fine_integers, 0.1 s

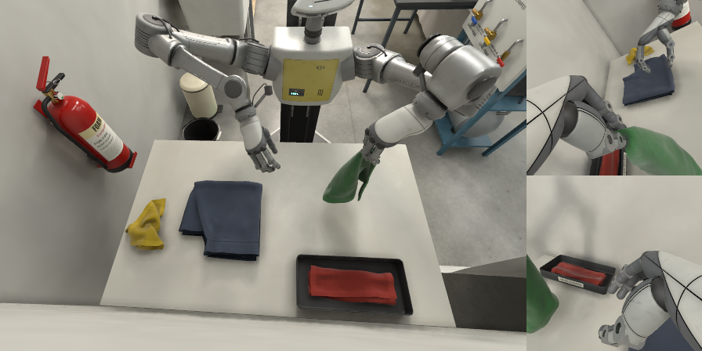R 566 -125 267, 10 50 -86, 99 1 12, 49, tips 13 18 134, 25 83 136, 6 84 135, -11 84 132. L 623 121 395, 1 -1 -100, -42 91 -1, 1, tips 16 -38 135, 25 -54 136, 7 -54 137, -12 -51 131. Base. Camera 991 -107 919, -48 -7 -87, -6 100 -4
56599,-12468,26741,-19239,-20115,-6465,4909,1331,1839,13384,2483,8336,13574,640,8399,13548,-1125,8395,13165,62342,12054,39525,-6801,30627,-213,59,1631,-3759,13527,2507,-5445,13577,661,-5432,13695,-1163,-5141,13102,0,0,0

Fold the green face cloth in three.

56869,-11482,26862,-18989,-19429,-7135,4899,1341,1815,13385,2479,8342,13572,636,8406,13544,-1121,8408,13165,62231,12404,40029,-4867,31042,58,0,1985,-7021,12098,2061,-3696,12776,602,-4192,13052,-1164,-5136,13103,4,7,3
